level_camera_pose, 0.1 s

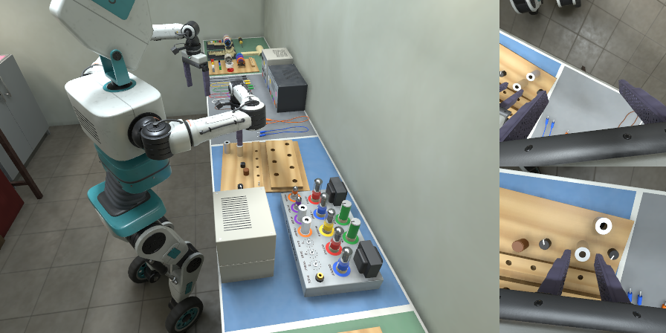R -58 817 1168, 0 100 0, -11 0 99, 43. L -248 634 1326, 0 100 0, -69 0 72, 128. Base. Camera 916, -1 64 77, 100 1 0
R485704542500600500489500599043 L438658582500600500431500572128 B500500500

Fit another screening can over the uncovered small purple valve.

R486706542
